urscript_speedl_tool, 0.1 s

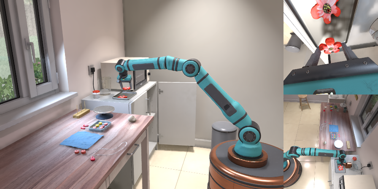R -141 472 1987, 12 88 45, -97 0 24, 69. Camera 595, -1 26 97, 100 3 0

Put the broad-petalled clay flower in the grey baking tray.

speedl(in_tool([0.038, -0.003, 0.085, 0.00, 0.00, 0.00]), a=5)
rq_move(103)
